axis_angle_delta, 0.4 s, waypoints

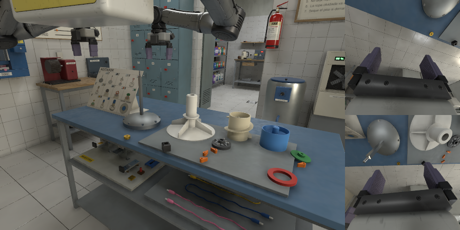R 446 42 362, 0 0 -100, 0 -100 0, 94. L 289 344 375, 0 0 -100, 0 -100 0, 94. Base. Camera -394 -429 404, 85 40 -33, 43 -90 1

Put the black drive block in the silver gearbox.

right position: 0.0 0.1 0.0; rotation: 0.85 -0.52 -0.02 0.1
left position: 0.0 0.1 0.0; rotation: 0.83 0.55 -0.02 0.1
base: -0.5 -3.8 5.8
